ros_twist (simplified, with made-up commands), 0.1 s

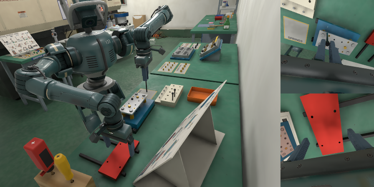R 564 -216 65, -1 0 -100, -92 -38 0, 100. L 412 76 213, 0 0 -100, 48 -88 0, 11. Base. Camera 963 -400 565, -67 53 -52, 65 75 -9

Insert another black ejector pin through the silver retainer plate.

right_twist: {linear: {x: 0.000, y: 0.000, z: 0.000}, angular: {x: 0.00, y: 0.00, z: 0.00}}
right_gripper: {position: 0.100}
left_twist: {linear: {x: -0.020, y: -0.170, z: -0.017}, angular: {x: 0.00, y: 0.00, z: 0.00}}
left_gripper: {position: 0.008}
cmd_vel: {linear: {x: 0.000, y: 0.000}, angular: {z: 0.00}}
